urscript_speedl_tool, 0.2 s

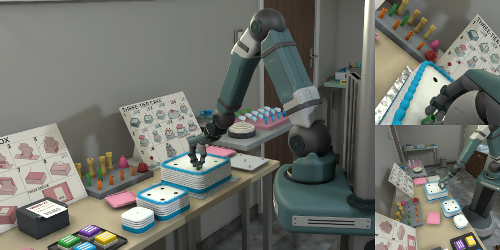R 13 549 1544, -4 99 10, -64 -10 76, 6, tips 15 35 124, 24 56 125, 6 56 125. Base. Camera 1413, -1 25 97, 100 5 0

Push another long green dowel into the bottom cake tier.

speedl(in_tool([0.001, -0.002, 0.023, 0.00, 0.00, 0.00]), a=5)
rq_move(244)
set_thumb([-0.002, -0.018, 0.003])
set_index([0.002, 0.006, 0.002])
set_middle([0.000, 0.009, 0.003])
set_base([0.000, 0.000, 0.00])
